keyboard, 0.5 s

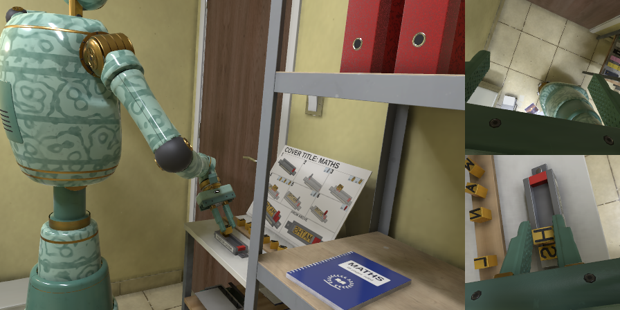R 17 425 1063, 44 75 -49, -86 19 -48, 23. L -508 15 1669, 35 90 26, 63 -2 -78, 110. Base. Camera 481, 1 19 98, 100 -7 0

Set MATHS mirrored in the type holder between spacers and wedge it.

R> a1 f9 s1 x8
